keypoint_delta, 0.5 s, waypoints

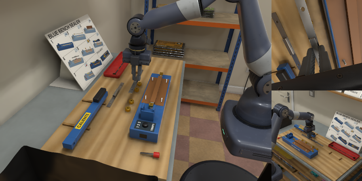R 12 431 775, 0 100 0, 97 0 -24, 11. Base. Camera 1408, 1 54 84, 100 -2 0

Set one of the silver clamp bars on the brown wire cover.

R610498480512499495490499500 B500500500
